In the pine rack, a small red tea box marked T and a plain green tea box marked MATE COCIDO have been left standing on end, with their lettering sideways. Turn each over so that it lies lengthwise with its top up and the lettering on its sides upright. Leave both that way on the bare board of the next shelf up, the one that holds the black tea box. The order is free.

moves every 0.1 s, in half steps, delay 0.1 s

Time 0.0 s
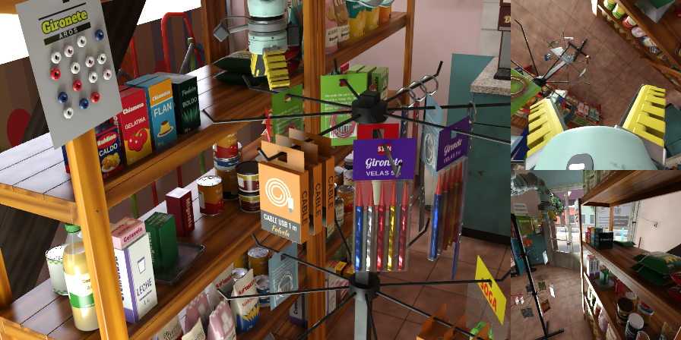C524 R502578527500600501474499597087e541531531

hold
R495502506500502503500
R488504516501504506500
R474508533501508511500
R459510549504512518500
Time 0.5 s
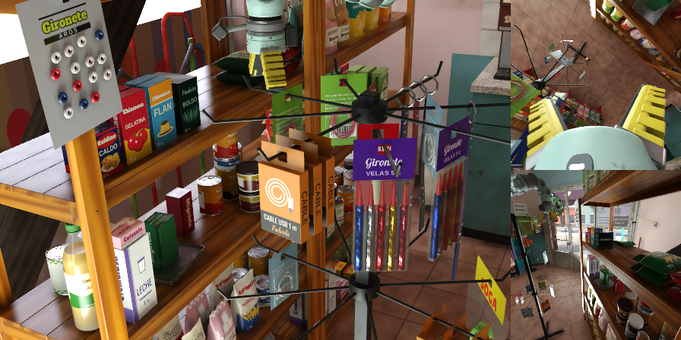C524 R500579529497600501476498597087e541531532

R446512567503516525500
R434514578504520531500
R428518586504522534500
R427516588506522535500
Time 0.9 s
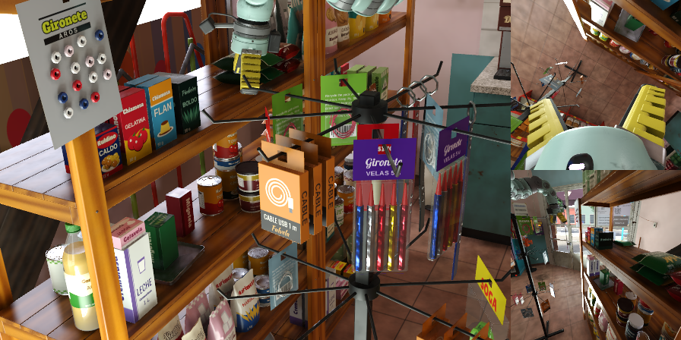C524 R488582544479598505489492599087e539536537

R427516590506522535500
R427516588506522535500
R433514582504522534500
R442512571502518530500
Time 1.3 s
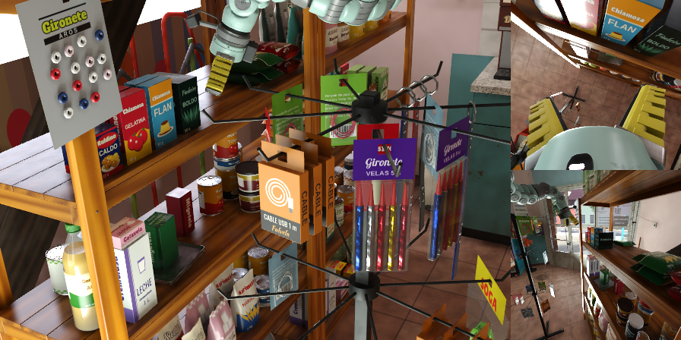C524 R473585562459590514507488599087e534543546

R453508557502514524500
R468504538502510517500
R482502519
R492500507501502506500
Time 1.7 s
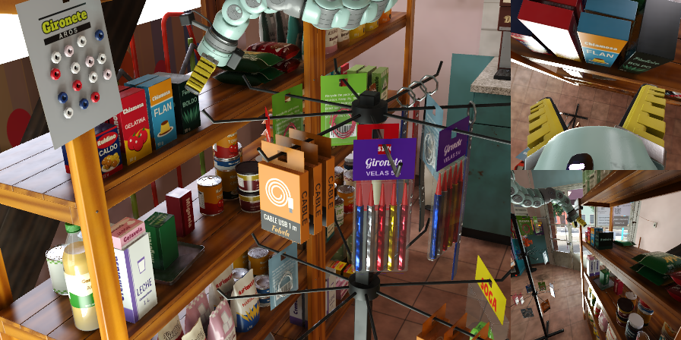C524 R464587573448583520518488598087e531548554

hold
hold
hold
R500504500
R500508500e500504500
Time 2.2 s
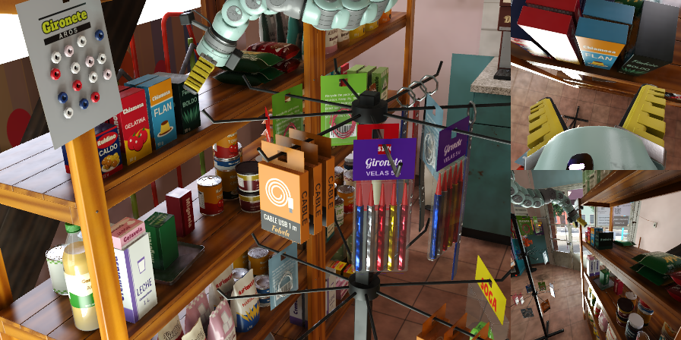C524 R464587573446582520519488598087e531548554

R500514500e498512499
R500520500e498520499
R500528500e500530500
R500534500e499536502
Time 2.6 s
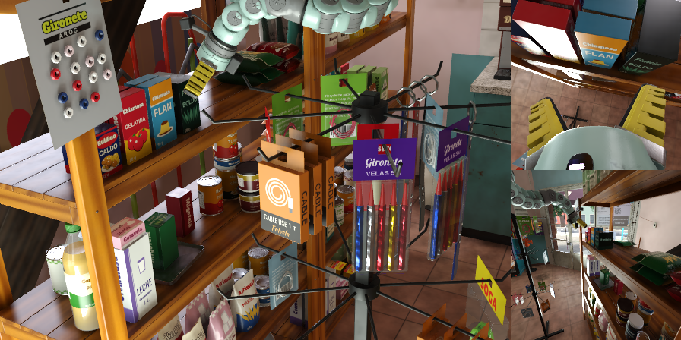C524 R464590573447582520519488598087e531550554

R500542500e500540500
R500548500e499544502
R500552500e500546503
R500544500e500542503
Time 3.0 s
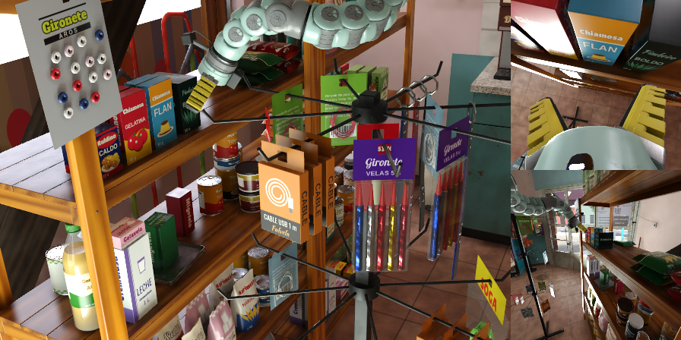C524 R464600573447582520519488598087e531561554

R500536500e500536500
R500534500e500536500
R500536500e500538500
R500538500e500538500
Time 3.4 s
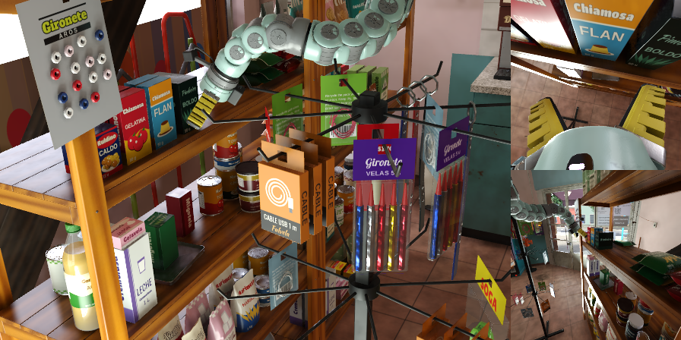C524 R464608573446582520519488598087e531567554

R500538500e500538500
R500538500e500538500
R500538500e498538499
R500540500e500540500
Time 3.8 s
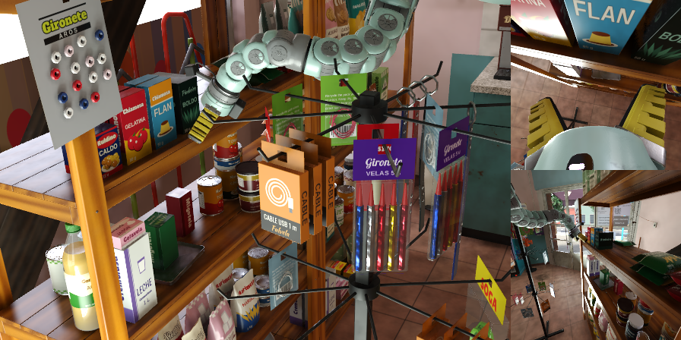C524 R463617573446582520519488598087e531577554

R500538500e500540500
R500536500e500538500
R500538500e500538500
R500540500e500540500
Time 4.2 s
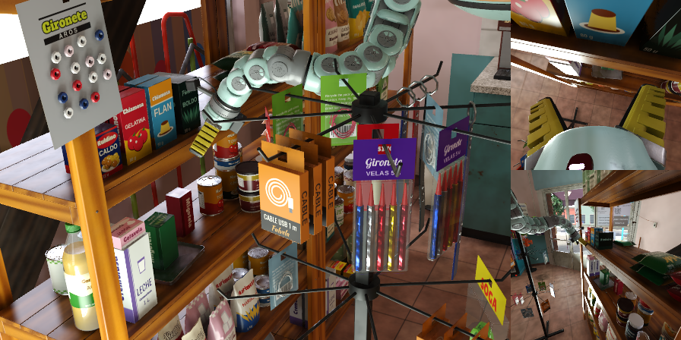C524 R464624573446582520519488598087e531583554

R500542500e500540500
R500540500e500540500
R500536500e500538500
R500536500e500538500
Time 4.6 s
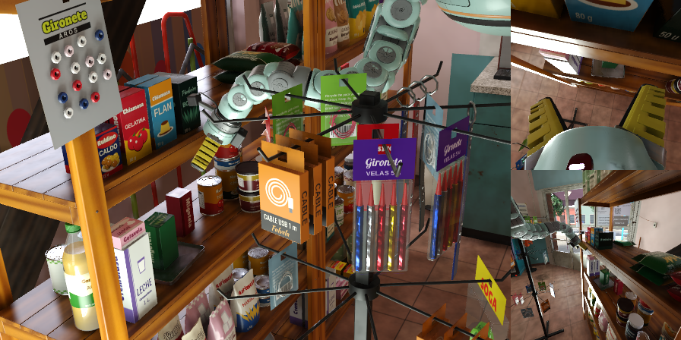C524 R464632573446582520519488598087e531592554

R500538500e500538500
R500538500e500538500
R500538500e500538500
R500538500e500538500
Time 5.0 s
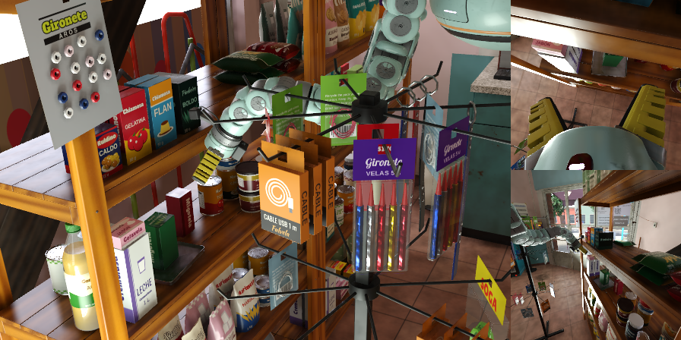C524 R464640573446582520519488598087e531600554

R500540500e500538500
R500538500e500538500
R500538500e500538500
R500538500e500538500
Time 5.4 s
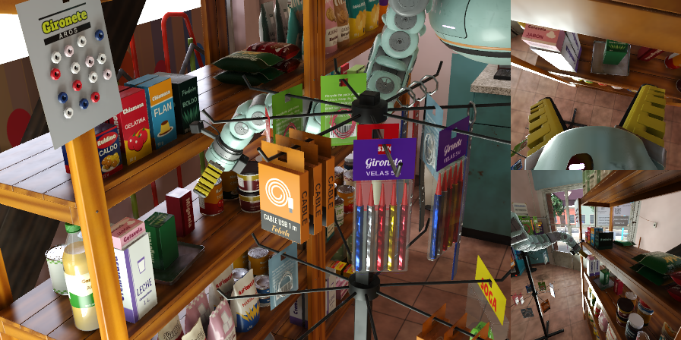C524 R464648573446582520519488598087e531608554

R500538500e500538500
R500536500e500538500
R500538500e500538500
R500536500e498538499
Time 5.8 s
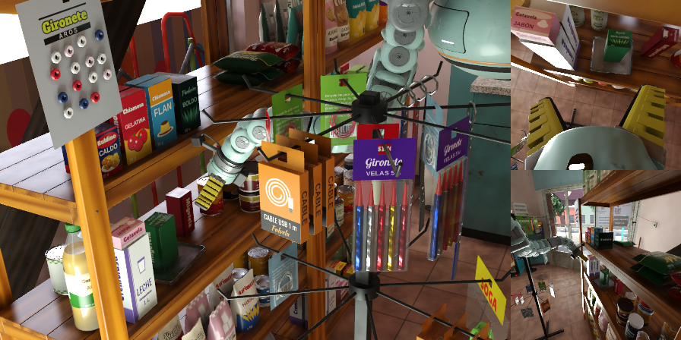C524 R464656573446582520519488598087e531616554

R500540500e500540500
R500538500e500540500
R500540500e500540500
R500540500e500540500
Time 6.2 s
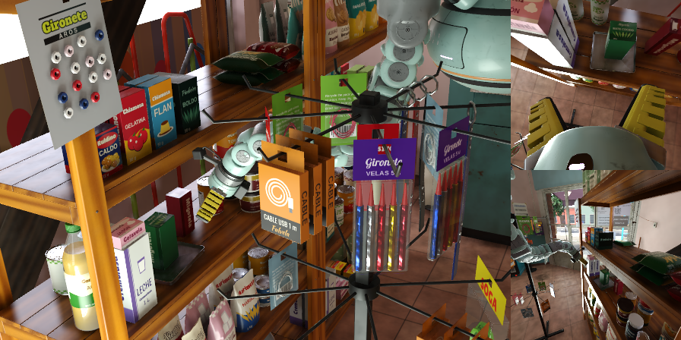C524 R464664573446582520519488598087e531624554

R500540500e500540500
R500540500e500540500
R500538500e500540500
R500534500e498536499
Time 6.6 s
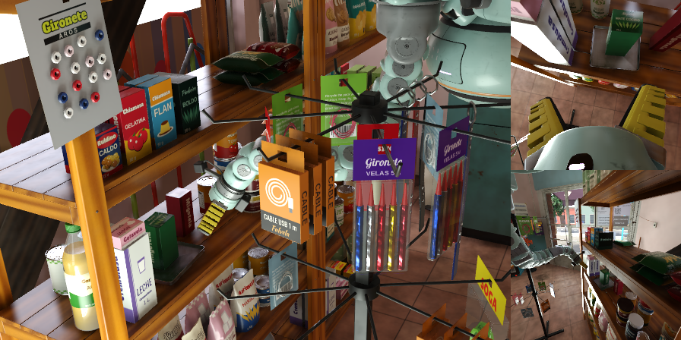C524 R463673573446582520519488598087e531633554

R500528500e498532496
R500522500e498526499
R500514500e499516502
Re497506500
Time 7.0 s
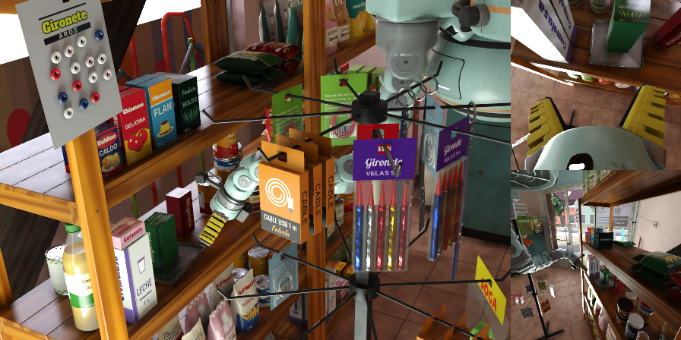C524 R464679573446582520519488598087e531639554

hold
R502502501
hold
hold
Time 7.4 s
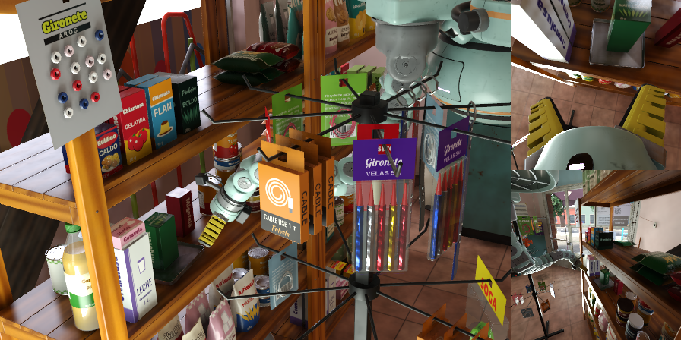C524 R464679573446582520519488598087e531640554

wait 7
R500506500e499506502
R500518500e499518502
R500532500e499532502
R500544500e499542502
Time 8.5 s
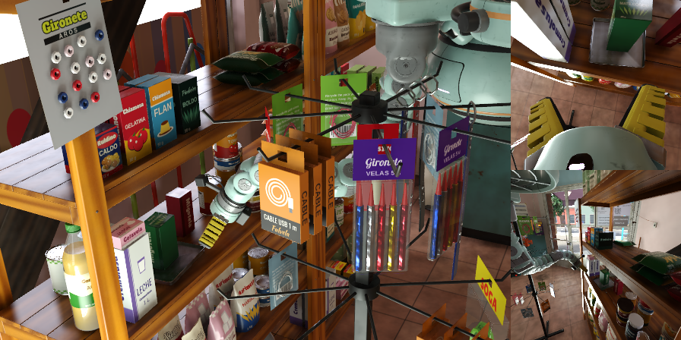C524 R463681573446582520519488598087e531642554

R500550500e500546503
R500546500e500544503
R500542500e500540500
R500540500e500540500
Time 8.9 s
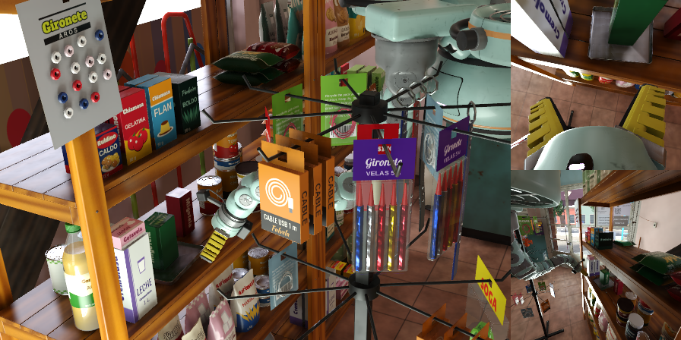C524 R464691573447582520519488598087e531651554

R500538500e500540500
R500538500e500540500
R500538500e498538499
R500540500e500540500
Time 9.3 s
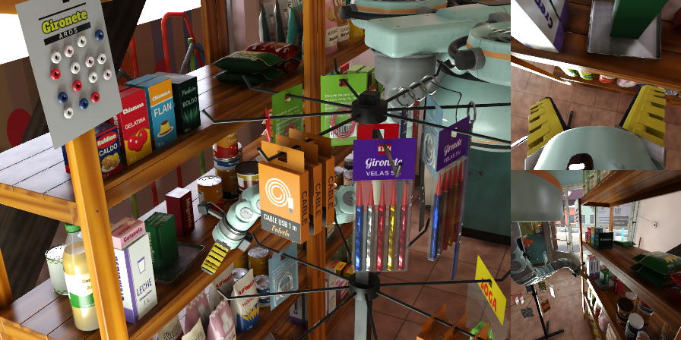C524 R463699573446582520519488598087e531659554

R500540500e499540502
R500538500e500538500
R500538500e500538500
R500536500e500538500
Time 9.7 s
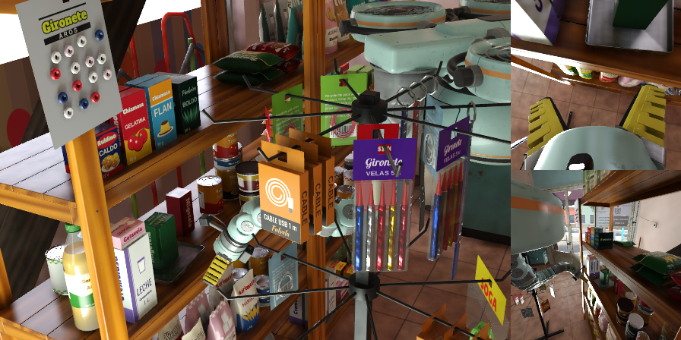C524 R464708573446582520519488598087e531667554

R500536500e500538500
R500532500e498534499
R500522500e498528496
hold
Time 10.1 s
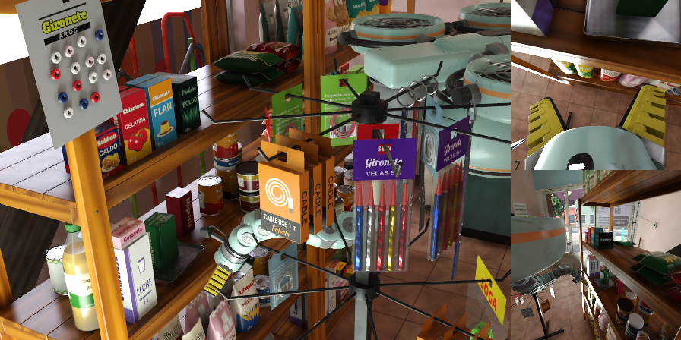C524 R464715573446582520519488598087e531675554

hold
hold
hold
hold
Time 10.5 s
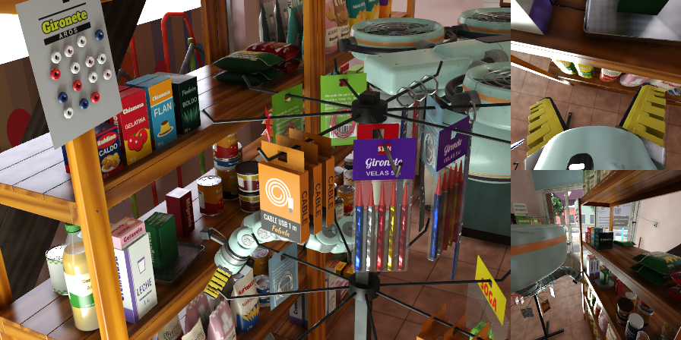C524 R463716573446582520519488598087e531677554

R499496512
R496490525
R492480547500504503500
R488472564499504504500
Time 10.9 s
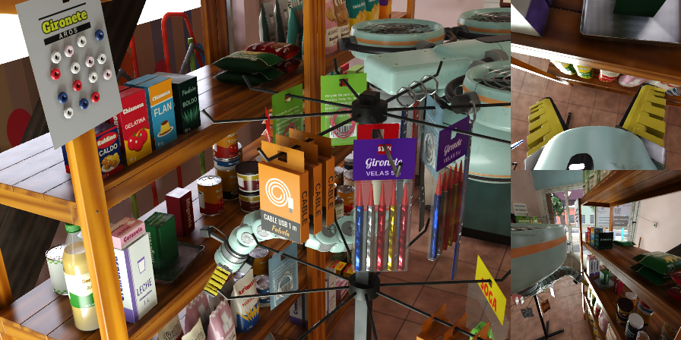C524 R463715575446582520519488598087e530677555

R485464582501506506500
R483458593501506506500
R482454598499506507500
R484456599499506507500
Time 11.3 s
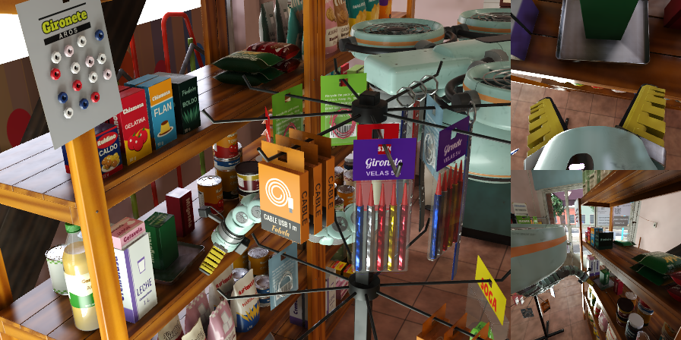C524 R460708591444580522523489597087e526675564

R485458597501506506500
R482454598502508507500
R478452600500512510500
R476454596500514513500
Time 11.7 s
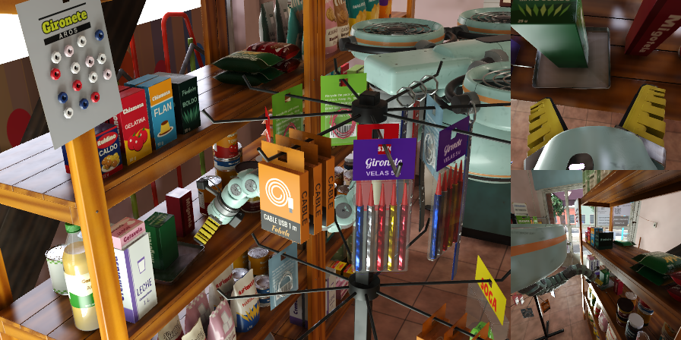C524 R456699612442577526528490595087e520671578

R472454595499518517500
R470456591500520520500
R473456583500522523500
R476466567500520520500
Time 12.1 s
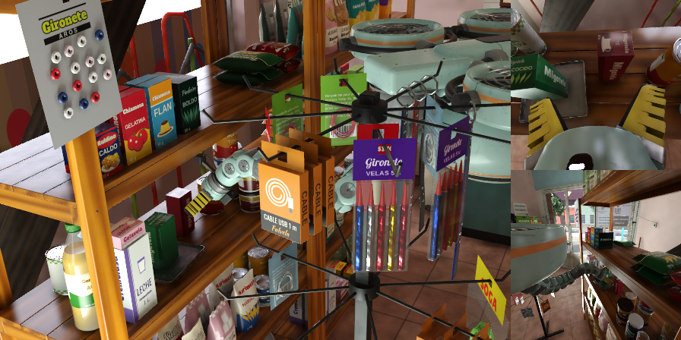C524 R450689632437570533541494591087e515666594

R480474548501514516500
R487484530500508510500
R495490514
R498498503500502503500
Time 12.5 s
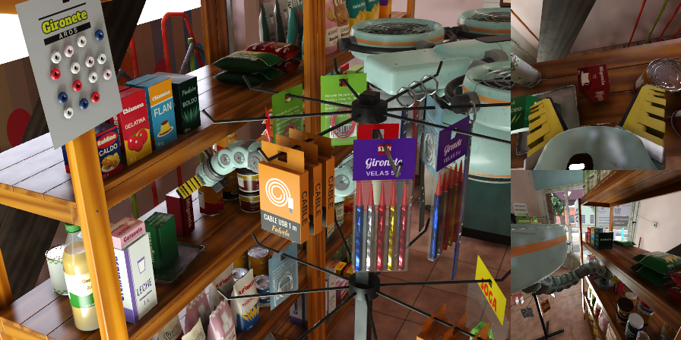C524 R446683643434563540551499586087e514663602

hold
hold
hold
hold
R496506502
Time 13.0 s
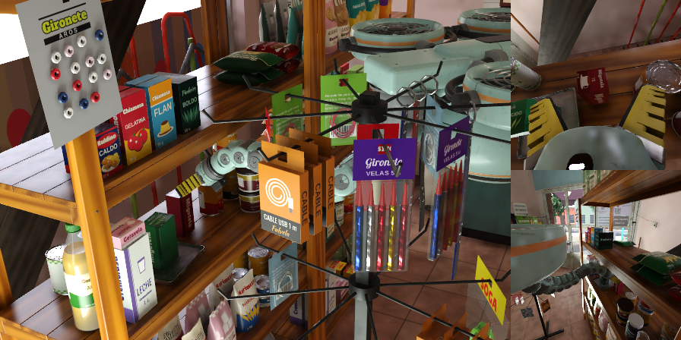C524 R446683644433562540552500586087e514663602

R489514504500498500500
R481526508
R474532510500496500500
R471538511500496500500
